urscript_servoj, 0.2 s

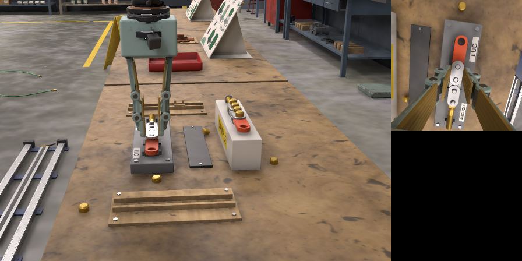R joints -2 40 108 0 32 92, 771 26 930, 0 0 -100, -100 0 0, 29. Torso joints 150. Camera 784 -1058 1303, 8 94 -34, 100 -8 0
servoj([-0.0364, 0.7062, 1.8798, -0.0073, 0.5588, 1.6138])
rq_move(214)
set_torso([0.150])

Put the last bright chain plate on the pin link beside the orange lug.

servoj([-0.0364, 0.7135, 1.8820, -0.0078, 0.5486, 1.6142])
rq_move(231)
